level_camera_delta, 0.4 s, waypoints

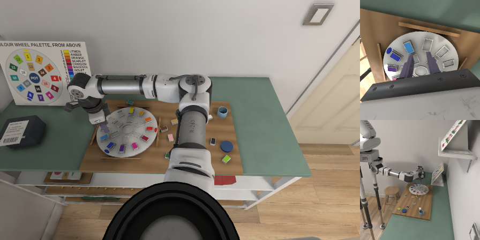R -314 596 416, -1 100 0, -37 -1 93, 33. Base. Head -7 53. Camera 668, 0 80 60, 100 0 0

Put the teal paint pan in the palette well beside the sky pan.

R543496625500555500500
